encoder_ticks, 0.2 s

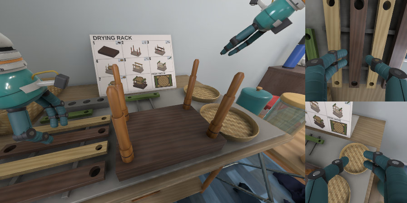R joints 27 79 -8 104 81 -63 94, 521 -406 217, 60 22 -77, 35 -94 0, 29, tips 0 -24 146, 12 23 147, -12 23 147. L joints 60 50 -54 105 -107 94 -118, 430 169 65, 0 -3 -100, -100 0 0, 37, tips 0 27 145, 12 -26 146, -12 -26 146. Torso joints 487. Base. Head -16 33. Camera 194 -24 264, 81 -23 -55, -27 -96 0
2353,2949,1955,3235,2964,1335,3118,29,0,-24,146,12,23,147,-12,23,147,2733,2615,1436,3243,825,3113,706,37,0,27,145,12,-26,146,-12,-26,146,487,0,0,2048,1871,2426

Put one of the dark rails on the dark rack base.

2353,2949,1955,3235,2964,1335,3119,30,0,-24,146,12,23,147,-12,23,147,2709,2610,1440,3244,800,3104,700,36,0,27,145,12,-26,146,-12,-26,146,487,0,0,2048,1871,2425
